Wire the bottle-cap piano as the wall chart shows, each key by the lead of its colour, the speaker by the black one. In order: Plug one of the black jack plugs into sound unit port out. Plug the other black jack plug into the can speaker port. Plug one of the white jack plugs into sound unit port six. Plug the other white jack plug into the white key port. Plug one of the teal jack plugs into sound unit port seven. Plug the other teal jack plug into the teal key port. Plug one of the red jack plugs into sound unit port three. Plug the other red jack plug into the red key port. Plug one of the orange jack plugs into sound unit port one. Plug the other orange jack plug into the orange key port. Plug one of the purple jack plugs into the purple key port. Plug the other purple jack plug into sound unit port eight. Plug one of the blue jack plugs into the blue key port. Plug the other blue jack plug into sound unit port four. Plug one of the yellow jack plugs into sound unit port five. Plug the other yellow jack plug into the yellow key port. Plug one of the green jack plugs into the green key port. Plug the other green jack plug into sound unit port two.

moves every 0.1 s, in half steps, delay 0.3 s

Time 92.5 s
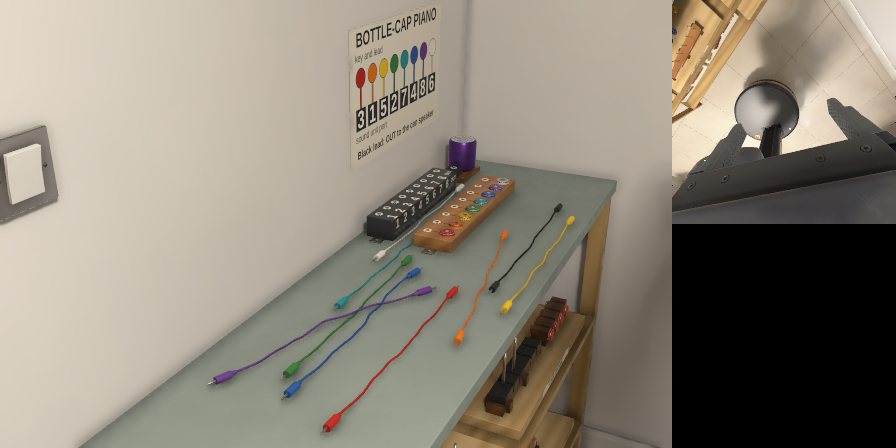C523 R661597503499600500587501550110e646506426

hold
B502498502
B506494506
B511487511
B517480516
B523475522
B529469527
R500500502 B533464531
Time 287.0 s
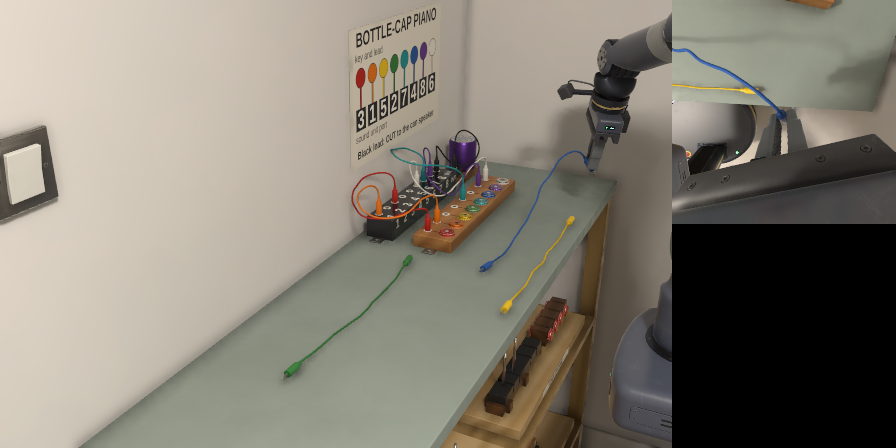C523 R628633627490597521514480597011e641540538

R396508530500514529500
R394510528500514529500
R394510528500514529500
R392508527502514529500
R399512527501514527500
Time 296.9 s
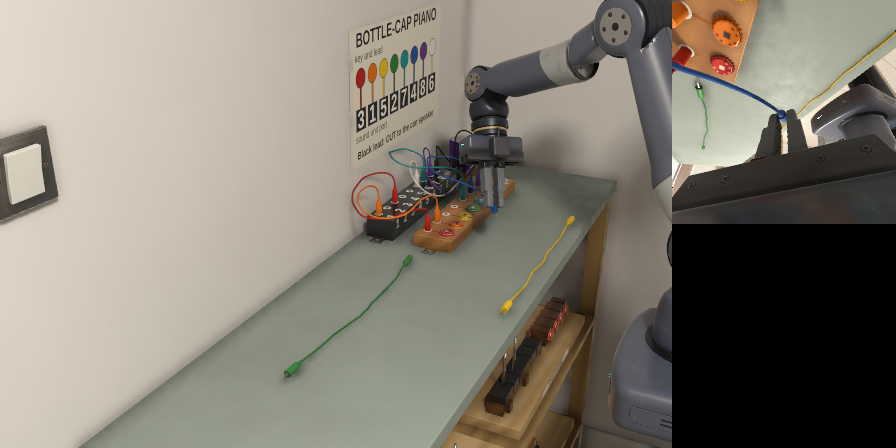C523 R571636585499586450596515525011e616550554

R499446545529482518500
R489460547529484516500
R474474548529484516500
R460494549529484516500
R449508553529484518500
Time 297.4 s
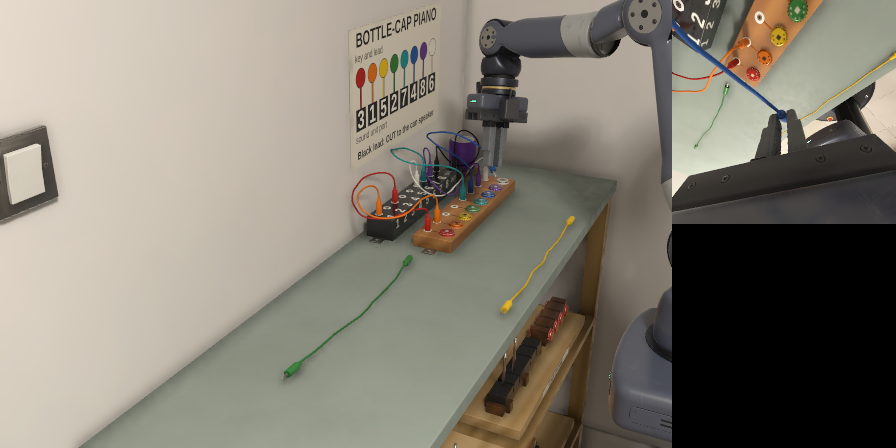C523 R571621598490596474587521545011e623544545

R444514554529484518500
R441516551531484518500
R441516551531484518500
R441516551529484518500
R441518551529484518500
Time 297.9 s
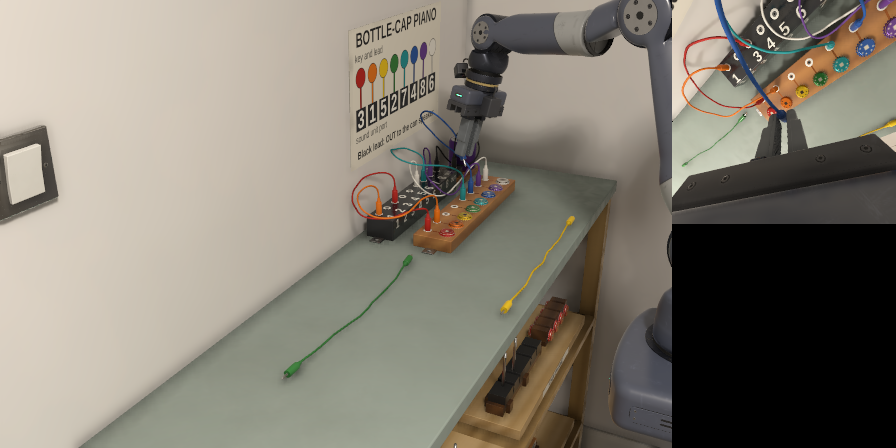C523 R558621612476597498575520563011e621545546

R441518549531484518500
R446526544531484518500
R454534536529484516500
R462544527527486516500
R470554518524488515500
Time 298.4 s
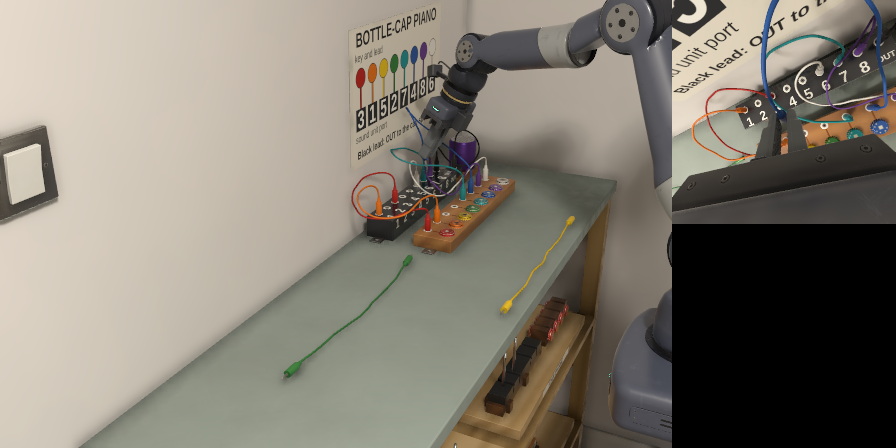C523 R541626625459589519561511578011e616548550

R482558511518490512500
R491554506511494508500
R497532504505498503500
hold
hold
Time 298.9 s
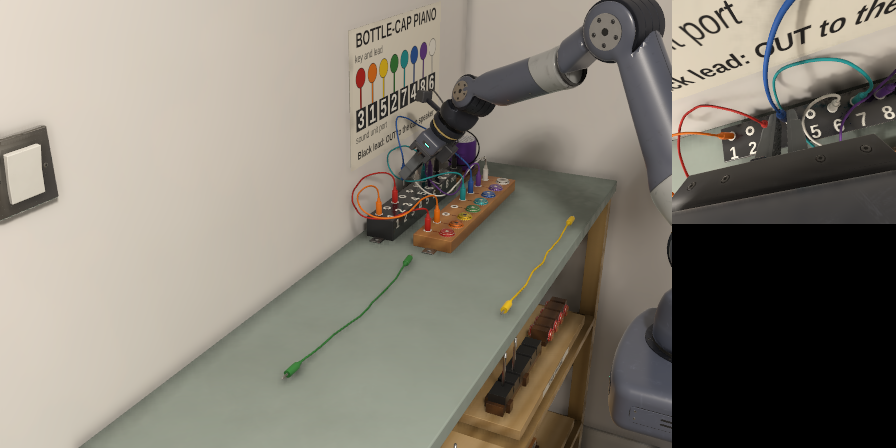C523 R533640631445577532551501586011e612552555

hold
hold
R500500498
R500504498
R500508500500498502500
R500510500
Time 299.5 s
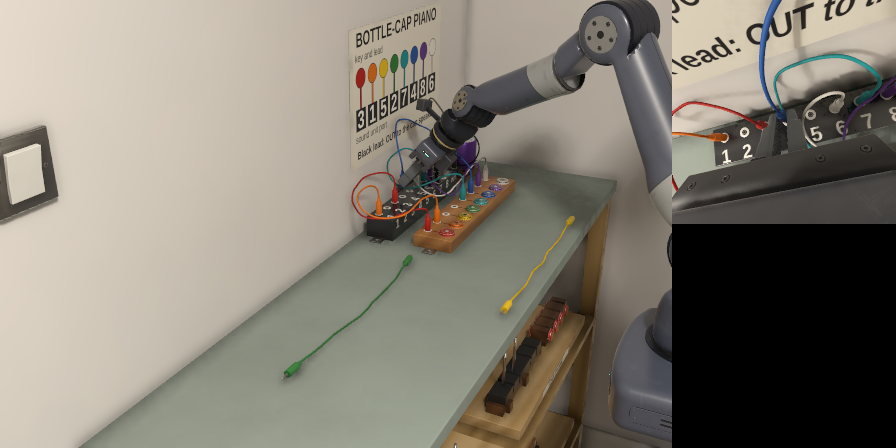C523 R532642632445577533550500586011e611553556

R502514500500500500500
R502520498
R502526498
R500530498
R500530498
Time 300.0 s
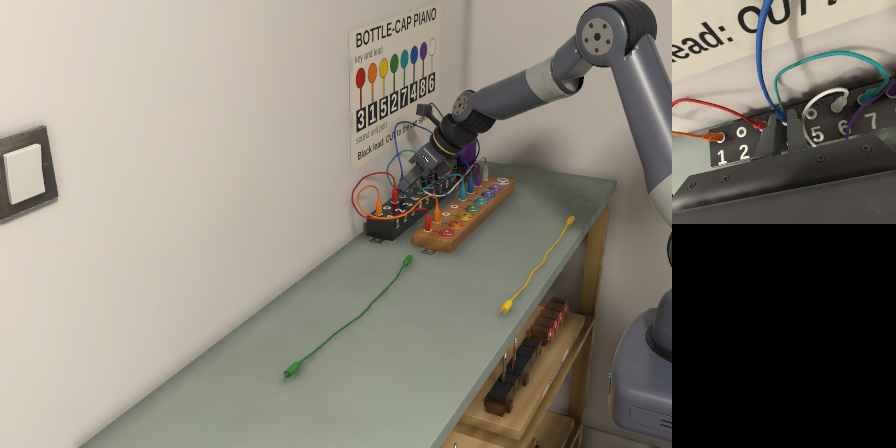C523 R532645632444576532550500587011e610554558

R500528498
hold
R500512498
R500504498
R500502498
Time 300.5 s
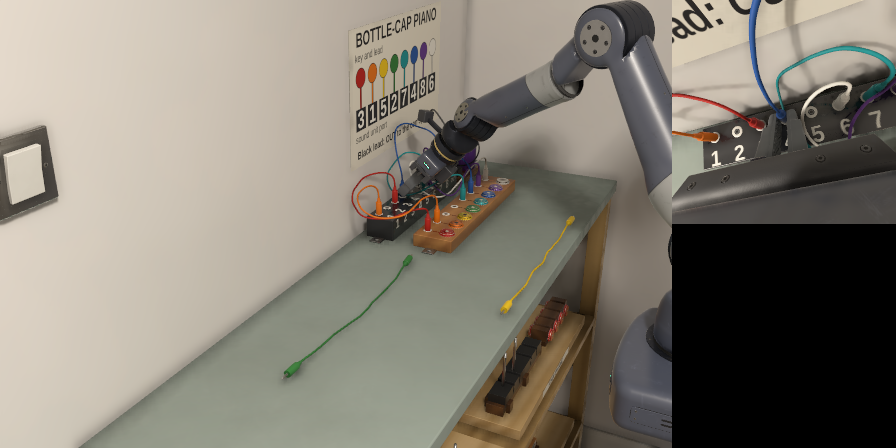C523 R532648632443575534550500587011e609555559

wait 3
R500504498
R500506498
R500514498
R500522498
R500524498
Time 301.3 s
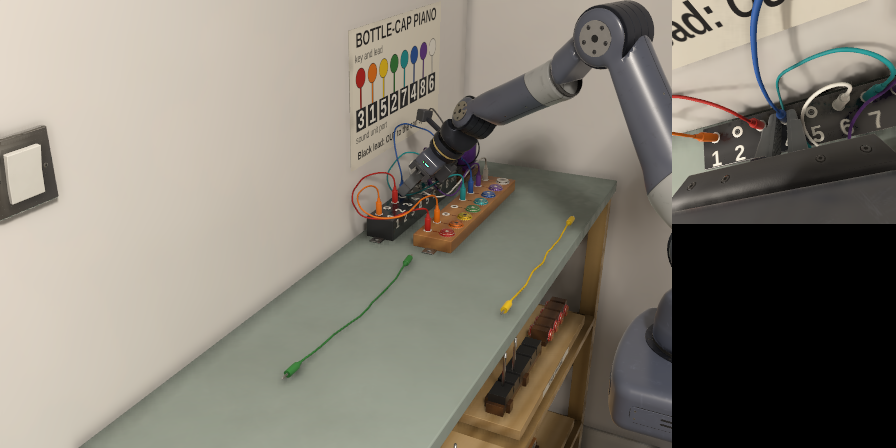C523 R532648632444576533550500587011e609555558

R500522498
R500514498
R500504498
R500502498
hold
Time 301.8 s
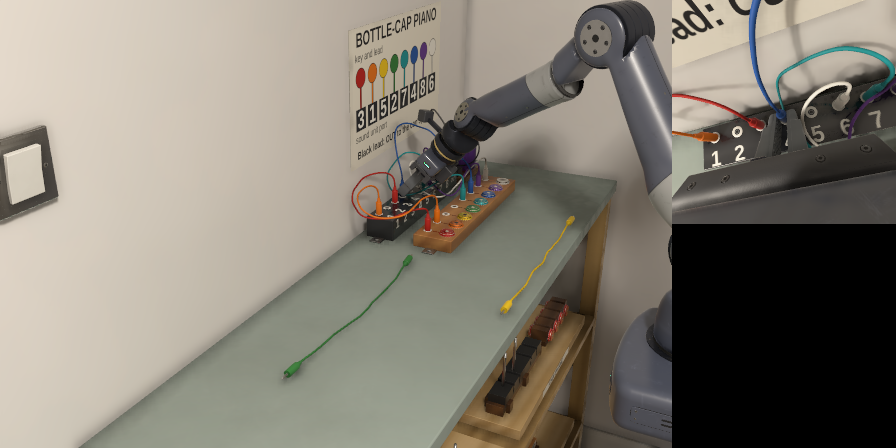C523 R532648632443575533550500587011e609555559

hold
hold
R500490498
R500480498
R500470498
R500464498
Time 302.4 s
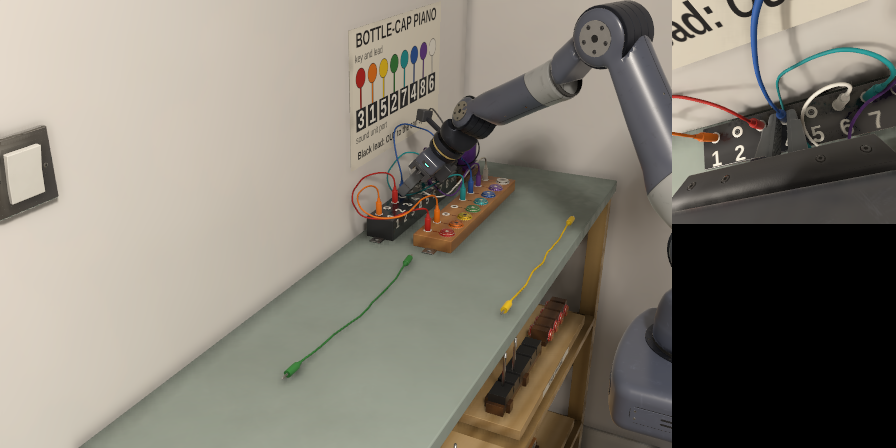C523 R532647632444576532550500587011e609555558

R502480498
hold
hold
hold
hold
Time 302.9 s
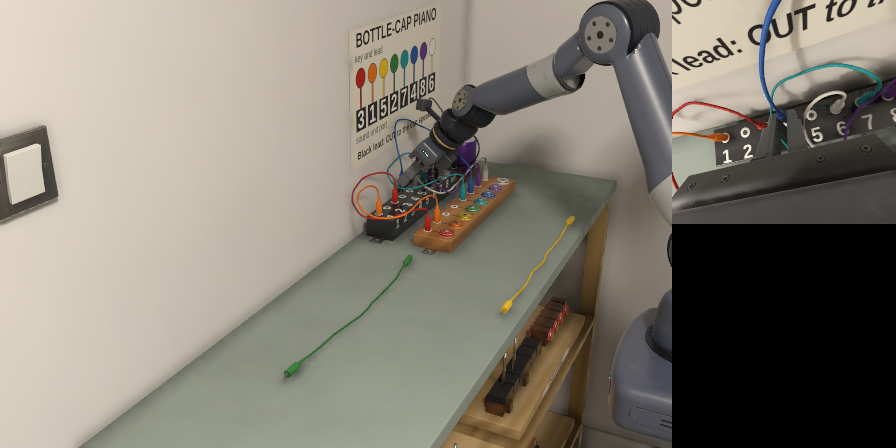C523 R532642632444576532550500587011e611553557

hold
R500504498
R502508498
R502512498
R502514498
R500514498
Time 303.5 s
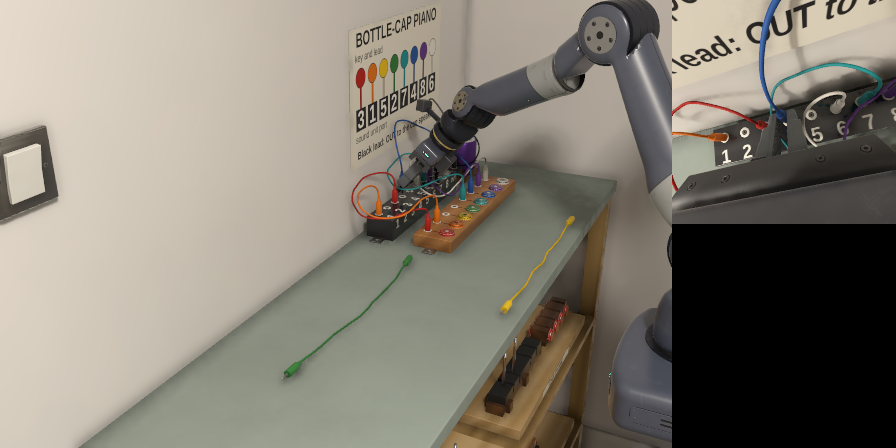C523 R532643632444576532550500587011e611554557

R500512498
hold
R503508496
hold
hold
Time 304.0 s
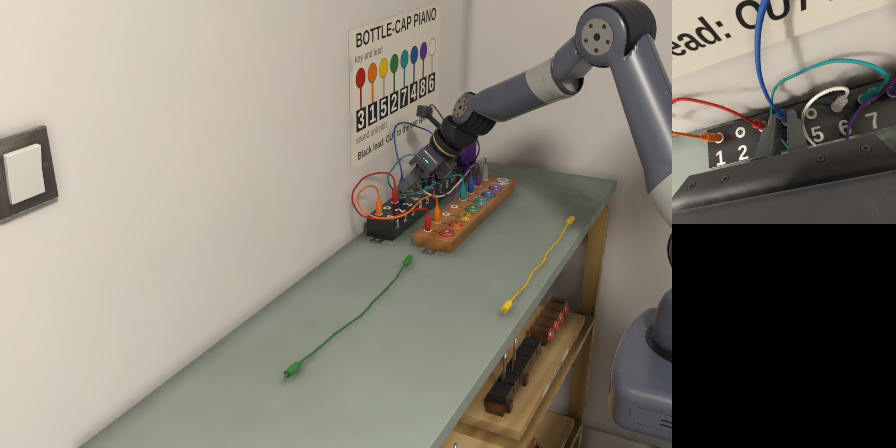C523 R532646632444576533550500587011e610554558

hold
hold
R500508498
R500516498
R500522498
R500528498
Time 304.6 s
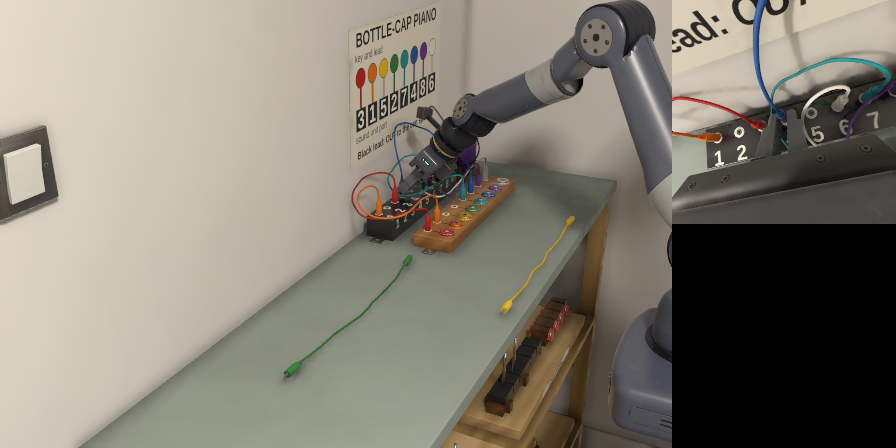C523 R532646632444576533550500587011e610555558

R500528498
R500518498
R500508498
R500500498
R500498498
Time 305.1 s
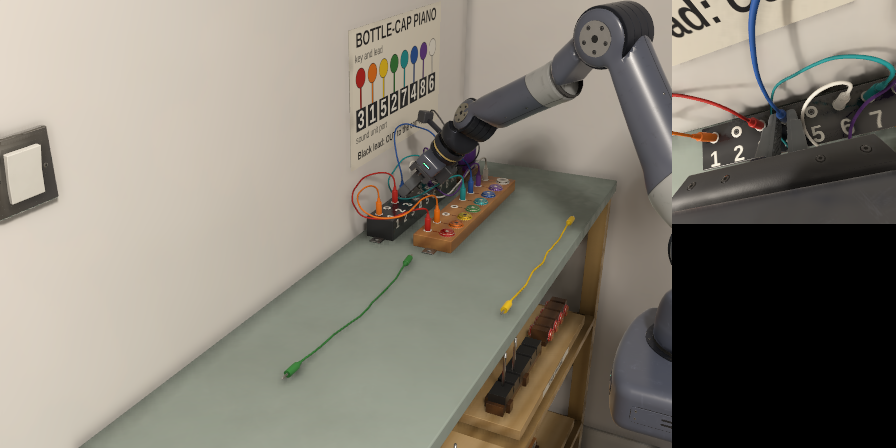C523 R532648632443575533550500587011e609555559

hold
hold
hold
R500498498500500500510
R500498498500500500509
hold
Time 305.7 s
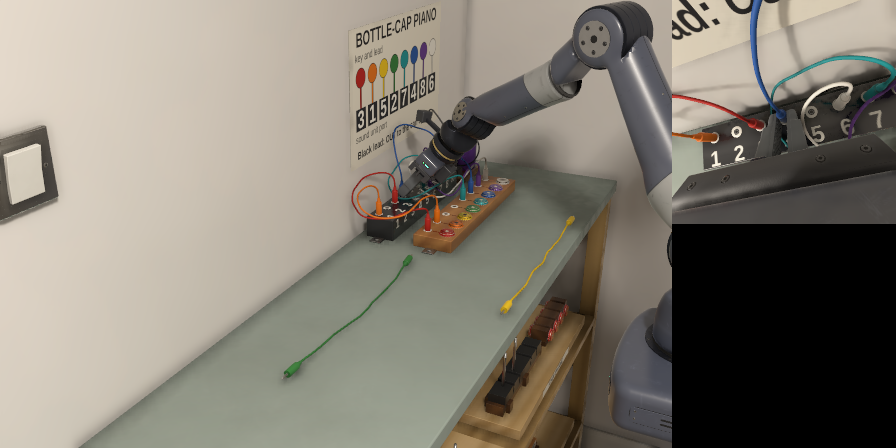C523 R532648632444576532550500587011e609555559

hold
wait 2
R516470491
R530440482
R535422480498502500500
R530424484494504499500
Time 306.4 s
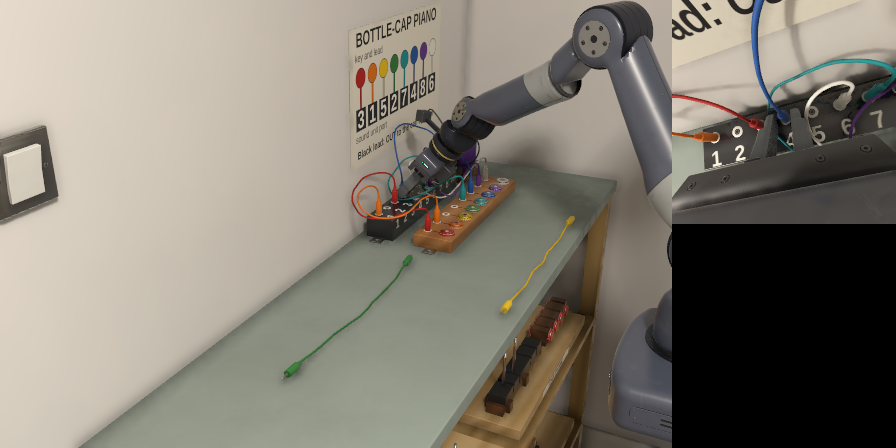C523 R532648631444577532550500587020e609555558

R530426484486510497500
R533432480480514496500
R537446477477518493500
R546460473473520493500
R556472466471520492500
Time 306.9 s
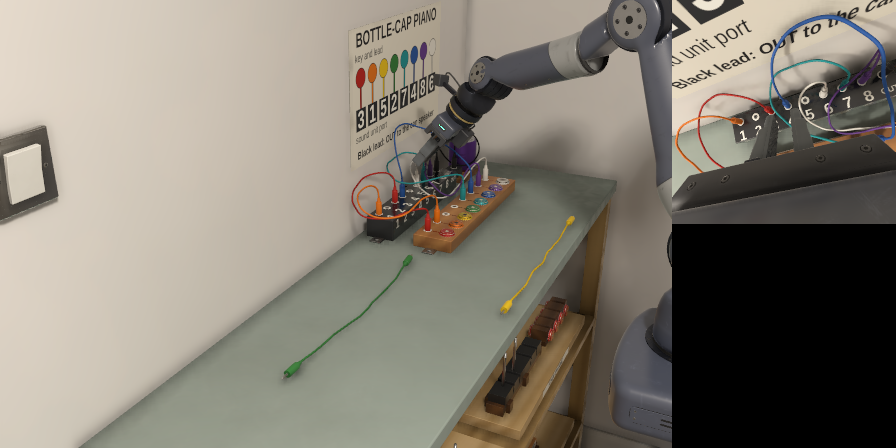C523 R541627627447579530555505584020e618547549

R563478462471520492500
R561482459471520492500
R561482459471522492500
R556488456471522492500
R549492451469520492500
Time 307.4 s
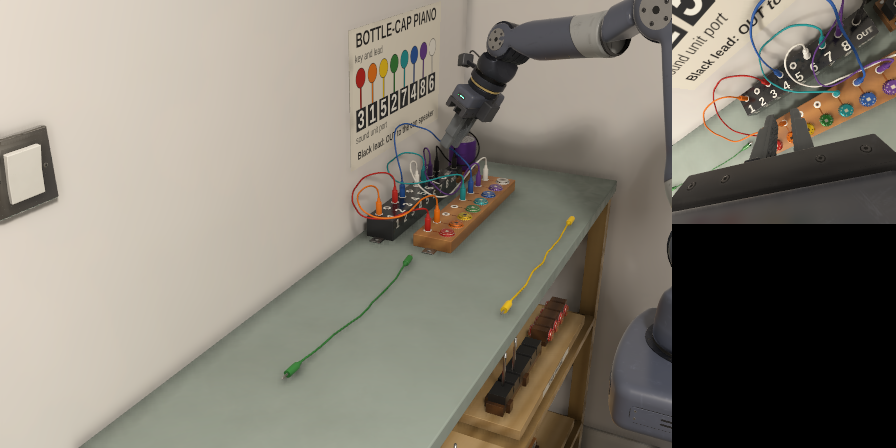C523 R555618618457589517570521568020e625543542

R534502442469520494500
R521510435471520494500
R512516429471522492500
R507518426471522492500
R503522423469520492500
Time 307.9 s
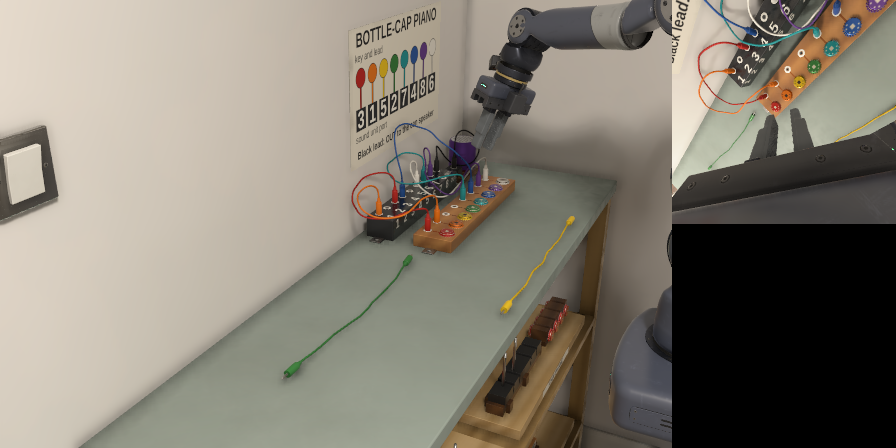C523 R568616604465594499583531546020e631540536

R503520425471520492500
R503520425471520494500
R503520425471520494500
R503520425471520492500
R503518425471520492500
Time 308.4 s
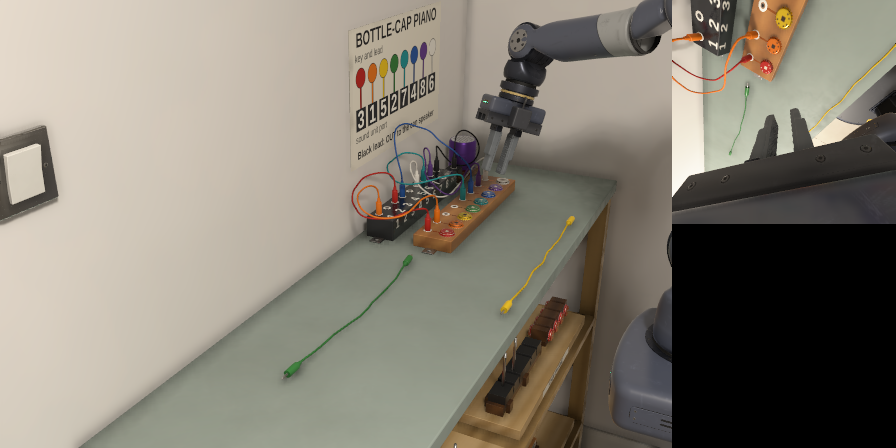C523 R570622584471593480593533518020e633539531

R502518427471522494500
R502518427471522494500
R502522429469520494500
R501528435471520494500
R502536441471520492500
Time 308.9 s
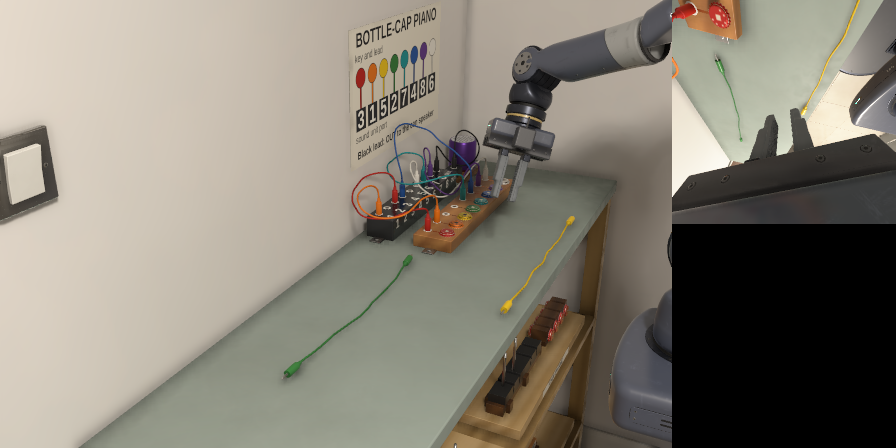C523 R571627563471587460596527490020e634538527

R500542447471520492500
R500550451471520494500
R501554453471520494500
R500556457471522492500
R500552461473520493500
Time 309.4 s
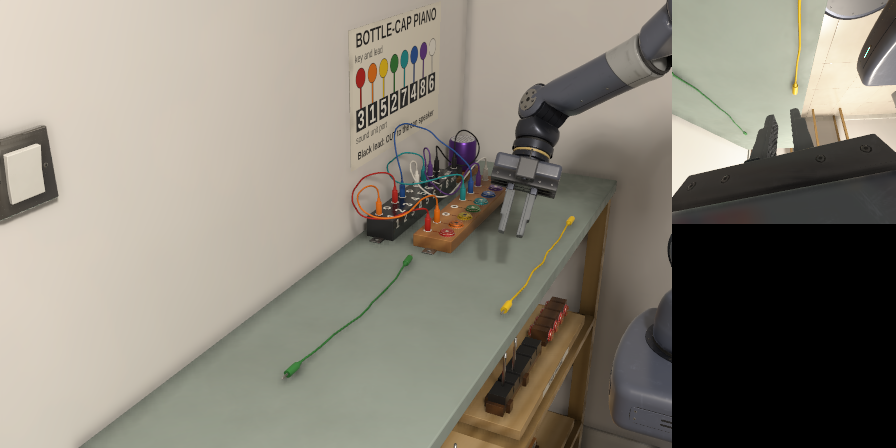C523 R571637547468576443593514466020e632539529

R501530476484512497500
hold
R502500498500500500500
hold
R500502498
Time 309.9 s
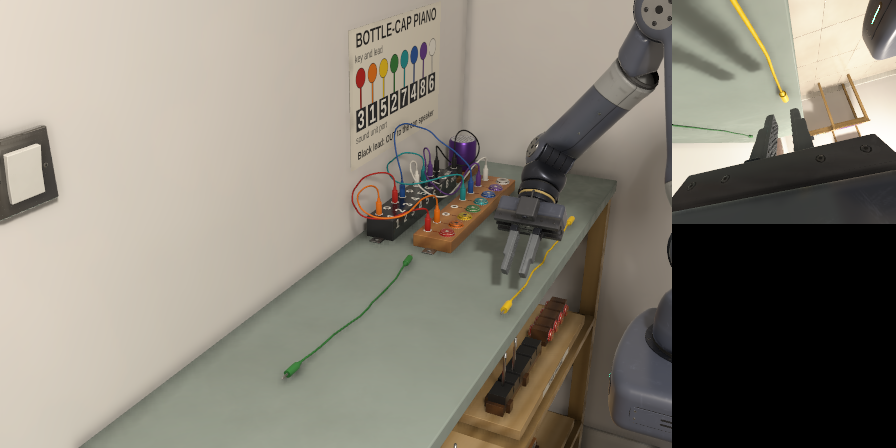C523 R571649537462564434587500450020e625542539

R493514484
R486528471
R484532468
R487530473
R490526480
R493522486
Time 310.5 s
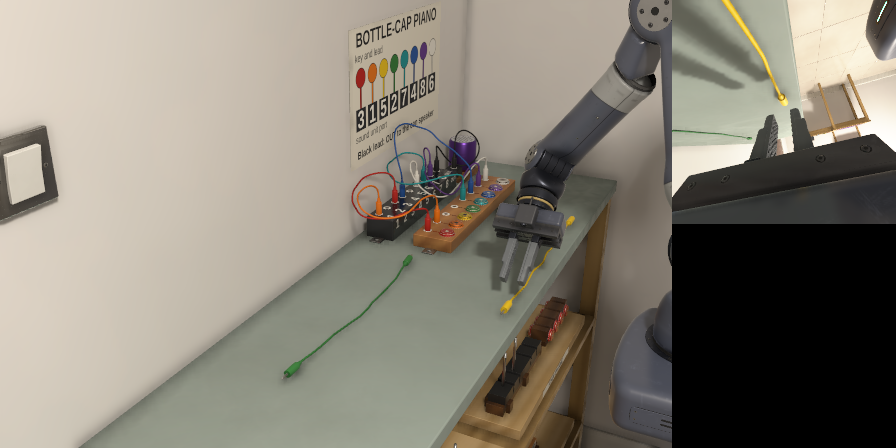C523 R570652534462565434587500451020e622543539

R498514491
R500504498
hold
R500498500500500500480
hold
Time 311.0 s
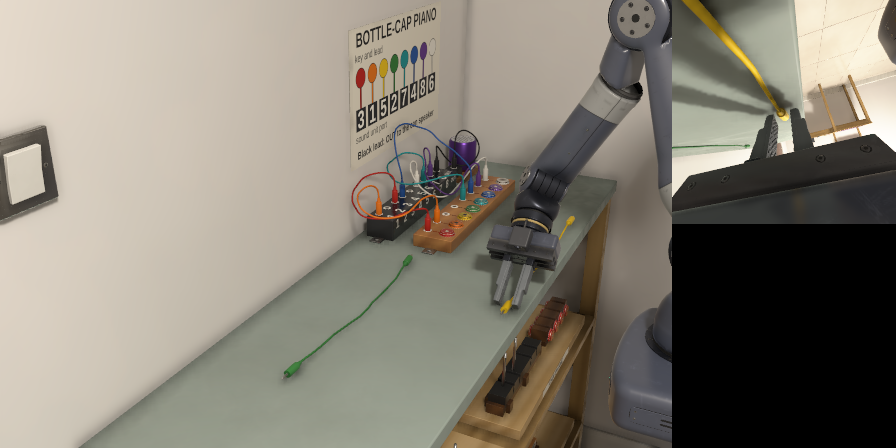C523 R567659529462565434587500450020e616545542

hold
hold
hold
hold
R502480511507494504500
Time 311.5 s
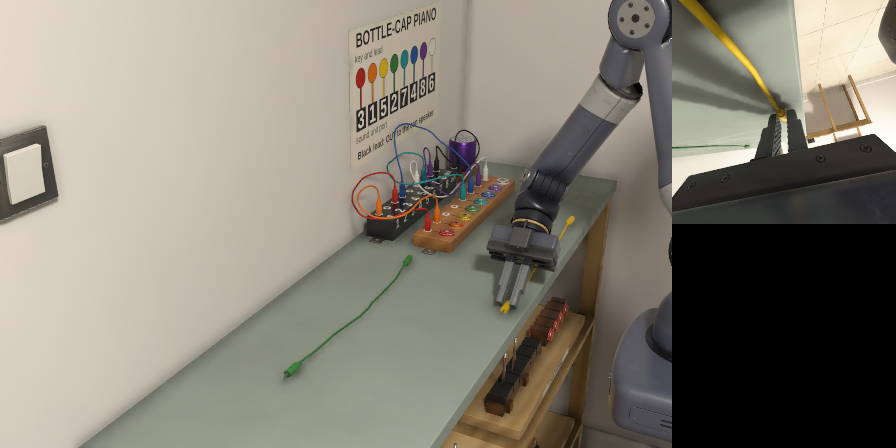C523 R567659529462565434587500450011e616545542

R502462521515490505500
R500456529522486504500
R499460535525482505500
R498468542527478507500
R498476549527478507500
R497486555529478506500
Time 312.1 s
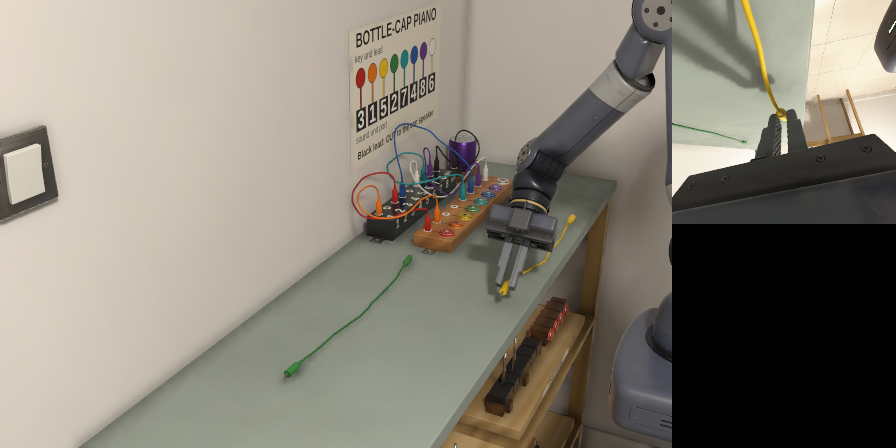C523 R567651533465571439591509459011e622542536

R497490556531478508500
R496492560529480508500
R496494560529480506500
R496496560529478506500
R496494560531478508500
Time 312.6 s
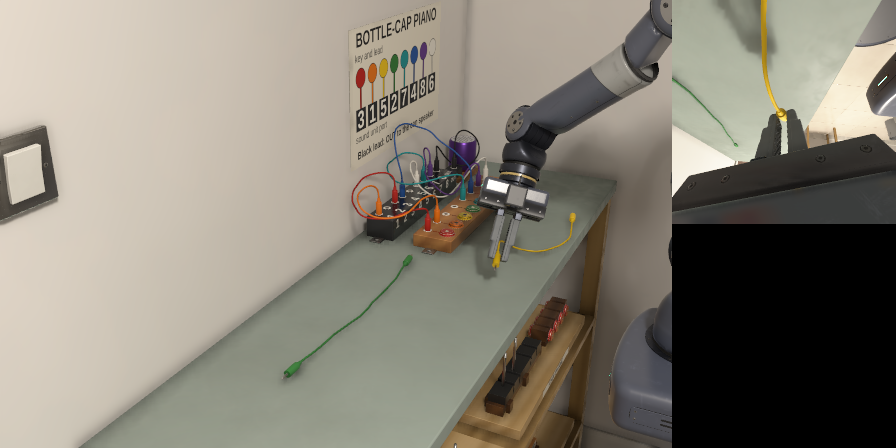C523 R566646548471584454596524483011e627540531

R496494562531480508500
R496492560531480508500
R494492560529478508500
R494492562529478506500
R494492562529480506500
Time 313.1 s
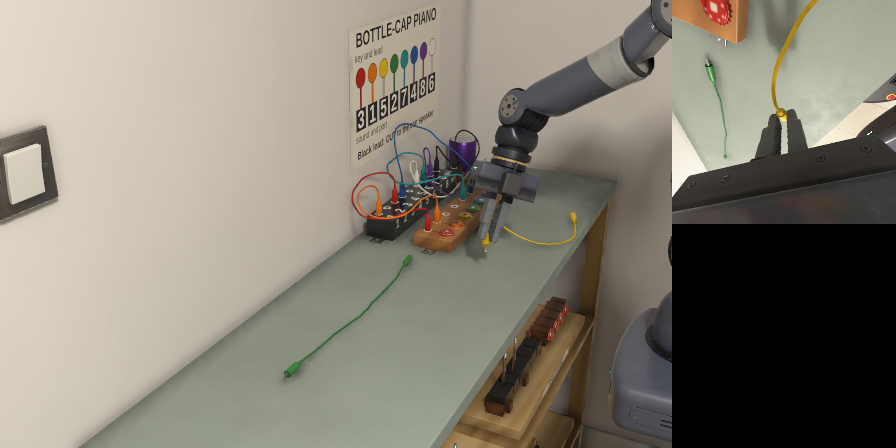C523 R564645564471592473594532510011e628540532

R496492560531480508500
R494490560531478508500
R494490560529478508500
R494492560529478508500
R494490562531480508500
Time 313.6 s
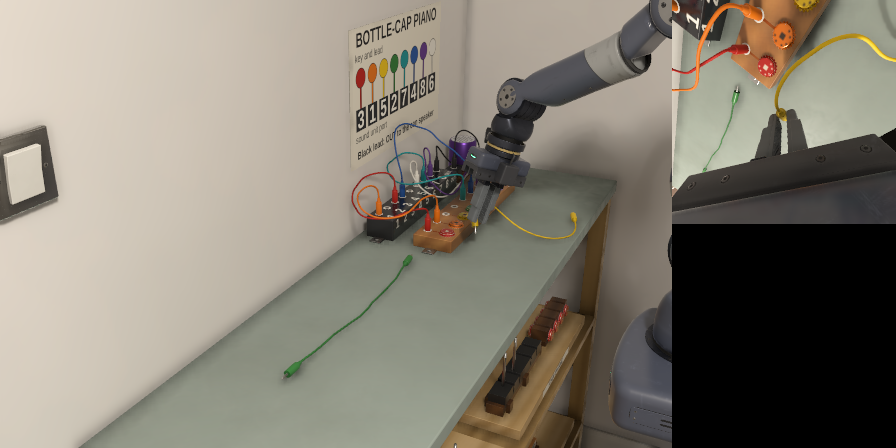C523 R562643581468594494586532538011e628540533

R494490560531480506500
R494490560531478506500
R492490560529478508500
R492488560529480508500
R490492557531480508500
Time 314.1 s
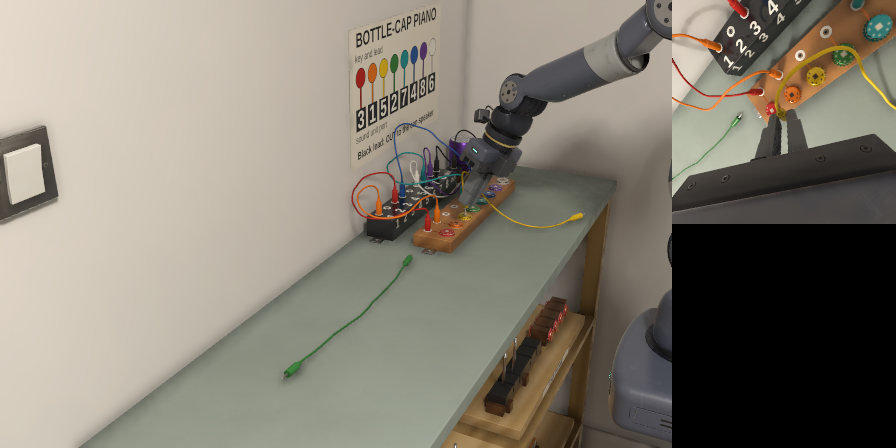C523 R560640598460591512574523563011e628540535

R490498551531478508500
R488510540527480507500
R486520530523484507500
R488534520517488506500
R492540511514490503500
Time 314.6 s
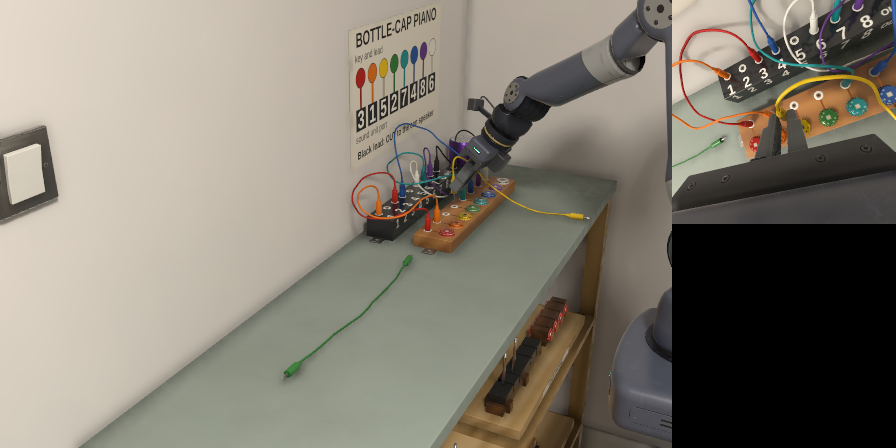C523 R557639613449582527557508581011e626542540

R495526503
hold
hold
hold
R502500500
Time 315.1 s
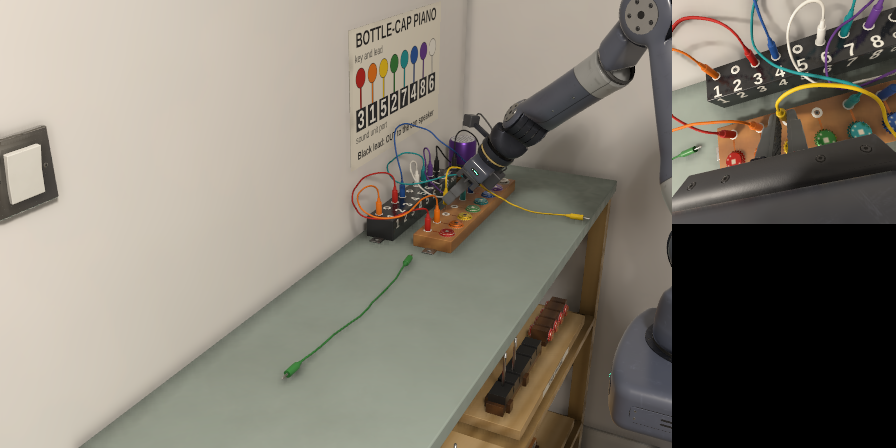C523 R554647617444576532550500587011e622545547

R502504500
R500508500
R500512500
R500516498
R502522498
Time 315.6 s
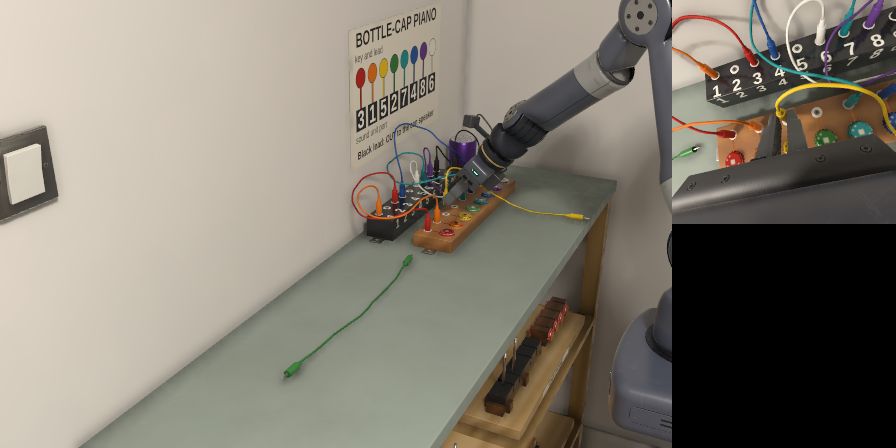C523 R554647617444576532550500587011e622545547

R502526498
R500530500
R502532498
R502530498
hold
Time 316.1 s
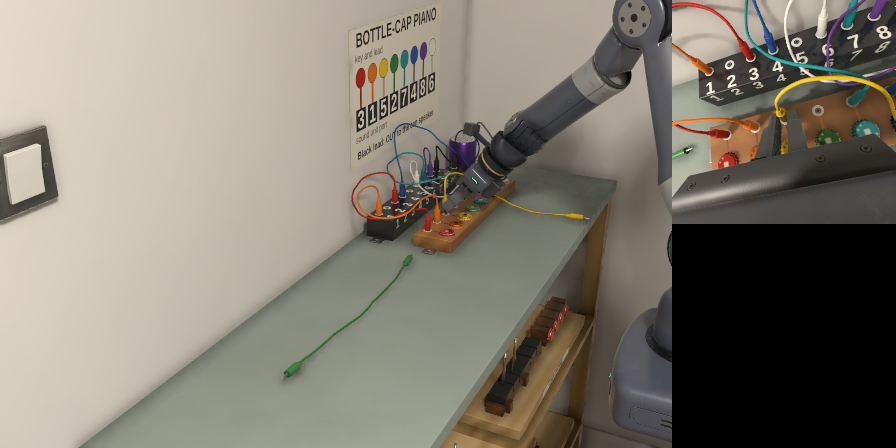C523 R554651617443575533550500587011e621546549

R500500500500500500500
hold
hold
hold
hold
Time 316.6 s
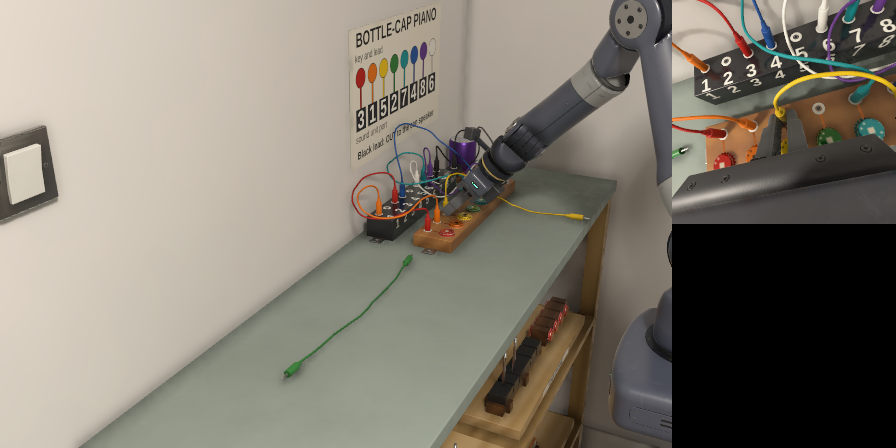C523 R554653617443575533550500586011e620547550

R500488502
R500474502
R500462500
R502462500
R502482500
R500494500
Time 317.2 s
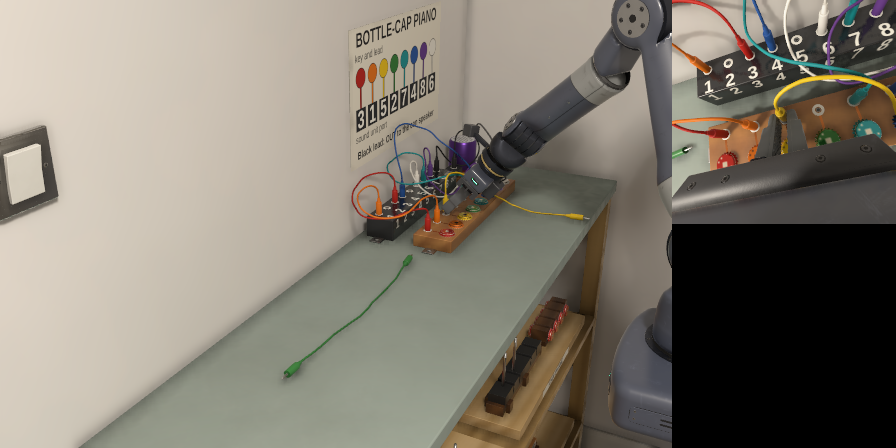C523 R554650617443576533550500587011e621547549

hold
hold
hold
R502480498492508500500
R507462495485516501500
R509464494479520502500
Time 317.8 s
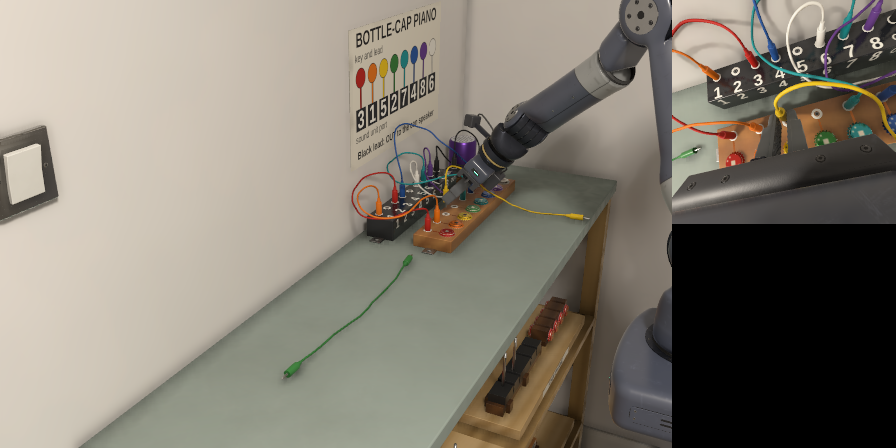C523 R554647617443575533550500587011e622545547

R509478494475524503500
R509484494473526503500
R510488492473526503500
R509492494473526503500
R511494494473526503500
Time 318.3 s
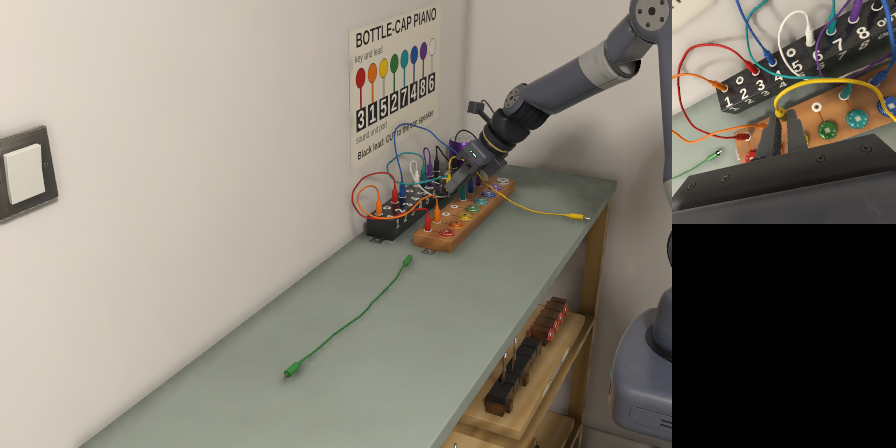C523 R555640616446579530562513577011e625543543

R514498493473526503500
R514502493473526505500
R514506493471526504500
R514506493471526502500
R514506491473526503500
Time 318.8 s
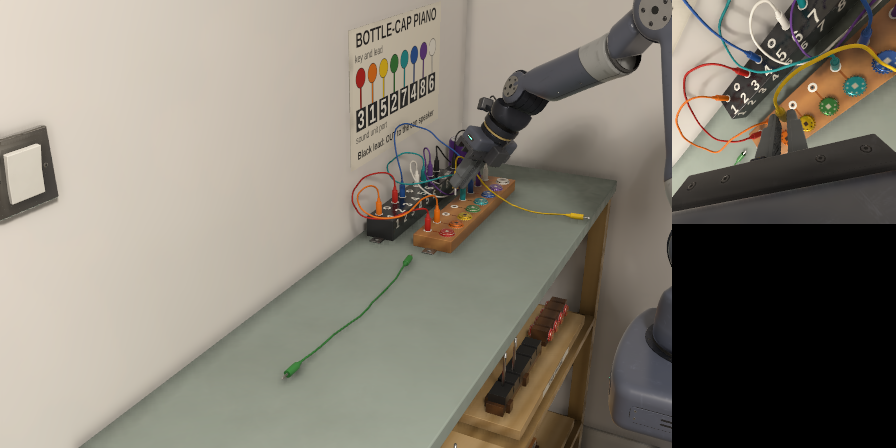C523 R558638614451585521578532554011e626543543

R514506491473526503500
R516506493473526503500
R514506493473526503500
R514506491473526503500
R514506493473526503500
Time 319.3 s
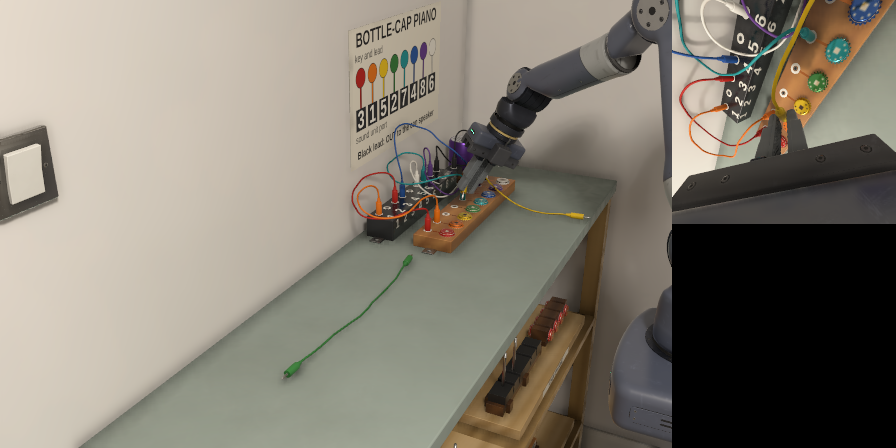C523 R562640612453588509587545522011e626544545

R514506493473526503500
R514506493473526503500
R514504493473526503500
R512504492473526503500
R512506492473526503500
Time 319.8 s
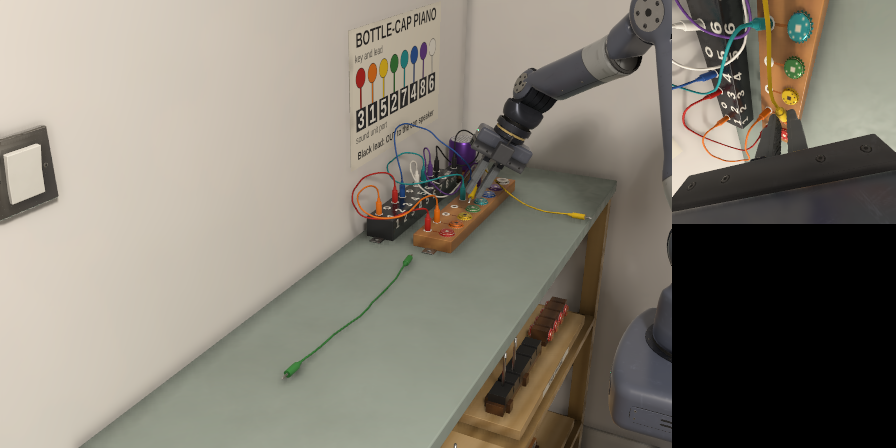C523 R566642610452588498587548487011e627545548

R514506491471526504500
R514504491473526505500
R512504492473526503500
R512504492473526503500
R513504495473526503500
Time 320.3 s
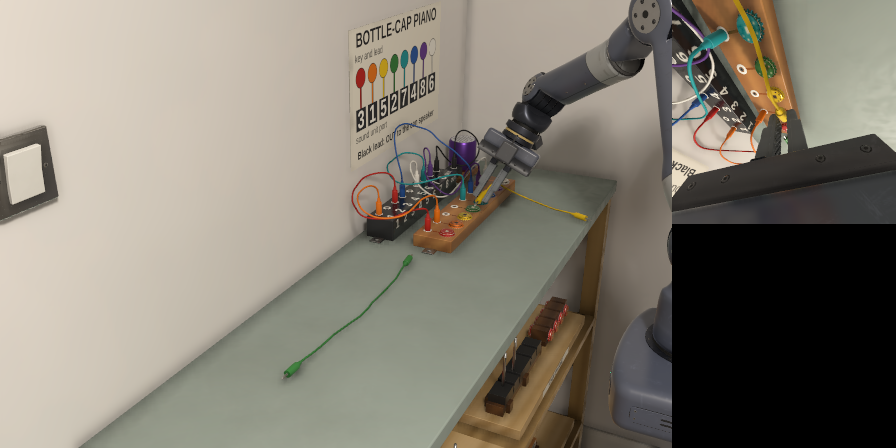C523 R569643608448584487578542454011e628546552

R512504492473526503500
R512506492473528503500
R512504492473526503500
R511504494471526502500
R511504494473526503500
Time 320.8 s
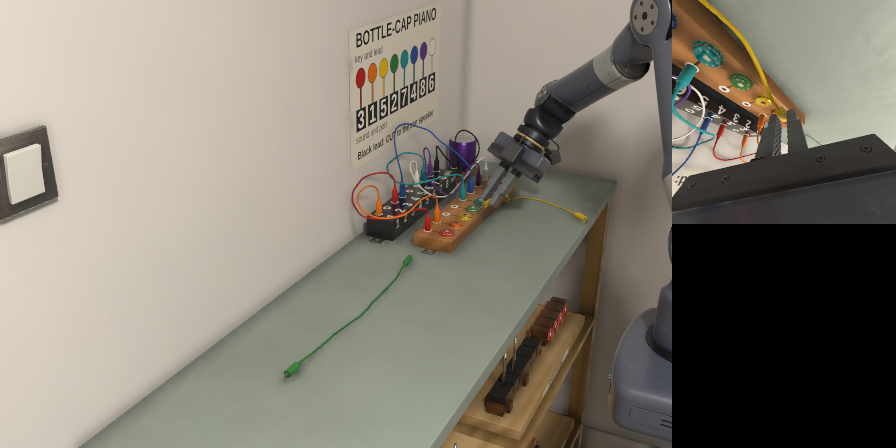C523 R572645607442579480562527427011e629547555

R511508494475524503500
R509514496479518502500
R507522497485514501500
R505532497492510500500
R502538498
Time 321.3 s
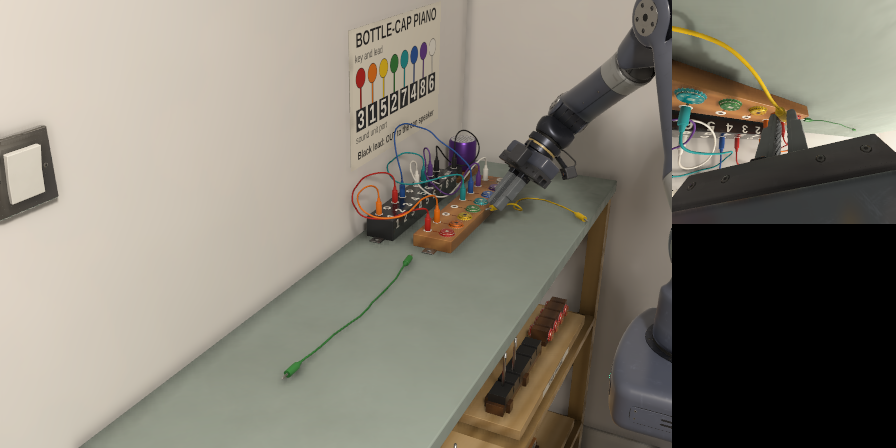C523 R575646605434571476541507409011e631549558

R500542500
R500542498500500500510
R500524498
hold
hold
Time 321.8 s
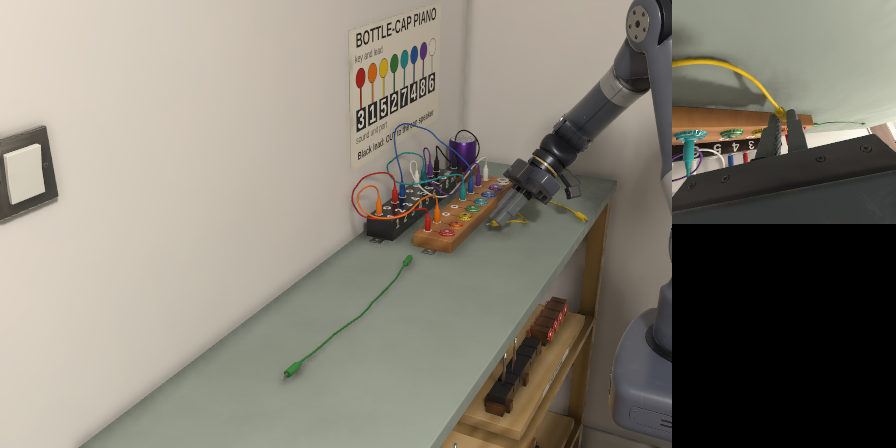C523 R576656605432569475535500406011e631552565

R502498500
R511486504
R523472509
R526466511
R526466511
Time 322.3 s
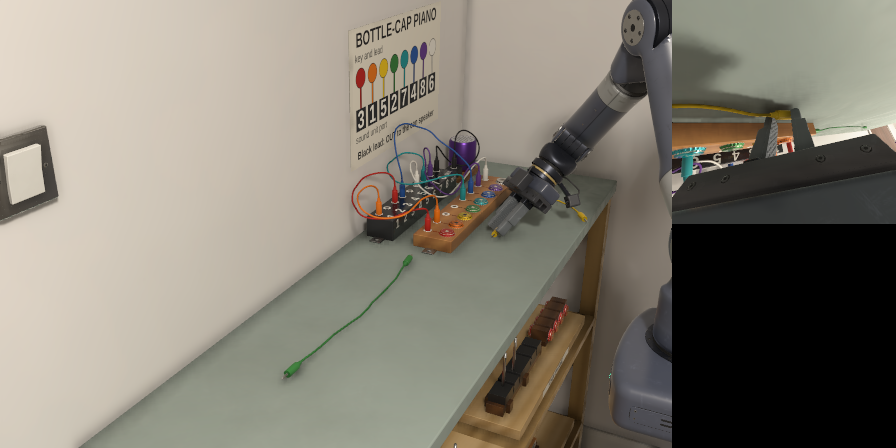C523 R576659605432569475535500406021e630554566

R527466509
R525468509
R515480505
hold
R500500500
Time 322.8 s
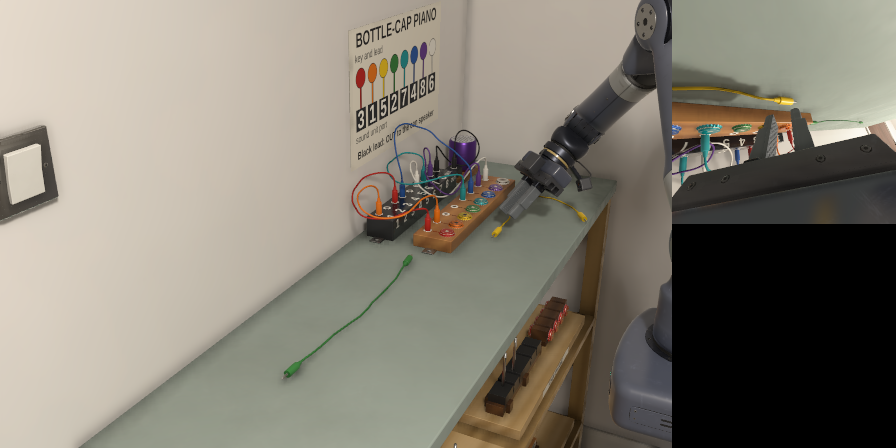C523 R583650608432569475535500406021e635551563

hold
hold
hold
hold
hold
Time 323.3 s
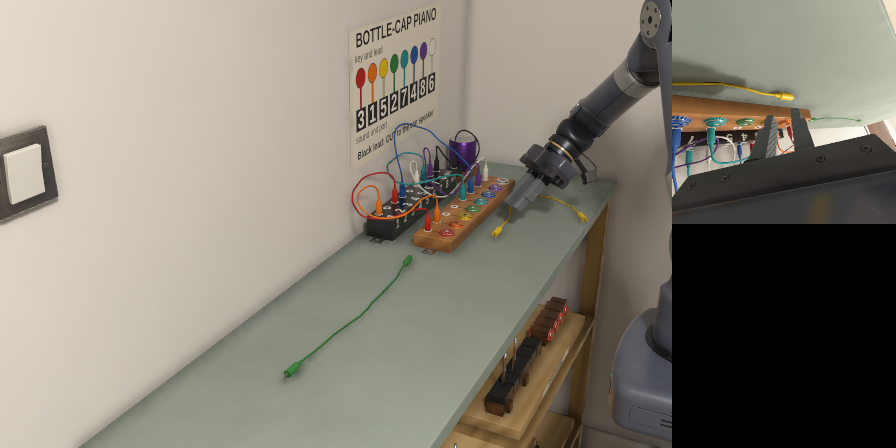C523 R585648609432569475535500406021e636550562

hold
hold
hold
hold
hold
